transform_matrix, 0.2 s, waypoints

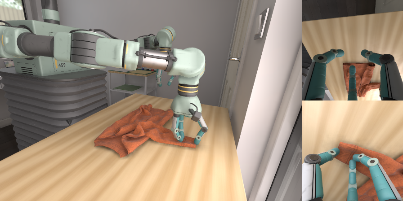R 670 -79 776, 2 1 -100, -100 6 -2, 26, tips 0 -45 147, 8 4 147, -8 5 147. L 488 252 879, 0 0 -100, 91 41 0, 50, tips 0 33 147, 29 -16 147, -28 -17 147. Base. Camera 725 -540 1050, -34 89 -32, 93 37 5
right matrix: -0.061 -0.998 0.018 0.670 -0.998 0.062 0.005 -0.079 -0.007 -0.018 -1.000 0.776; gripper: 0.026; thumb: 0.000 -0.045 0.147; index: 0.008 0.004 0.147; middle: -0.008 0.005 0.147
left matrix: -0.414 0.910 0.002 0.488 0.910 0.414 -0.003 0.252 -0.004 0.001 -1.000 0.879; gripper: 0.050; thumb: 0.000 0.033 0.147; index: 0.029 -0.016 0.147; middle: -0.028 -0.017 0.147
base: 0.000 0.000 0.000

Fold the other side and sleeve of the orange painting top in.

right matrix: -0.062 -0.998 0.018 0.669 -0.998 0.062 0.005 -0.079 -0.006 -0.018 -1.000 0.774; gripper: 0.021; thumb: 0.000 -0.030 0.147
left matrix: -0.399 0.917 0.001 0.488 0.917 0.399 0.002 0.252 0.002 0.002 -1.000 0.879
